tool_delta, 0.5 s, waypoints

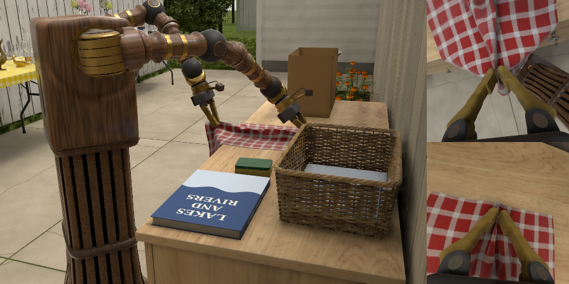R 315 442 1340, 63 74 -24, -35 0 -94, 2. L -2 427 1455, 38 91 -14, -36 0 -93, 2. Camera 1279, -1 32 95, 100 3 0

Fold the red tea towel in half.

R578493469530499524503 L557491455533500513503
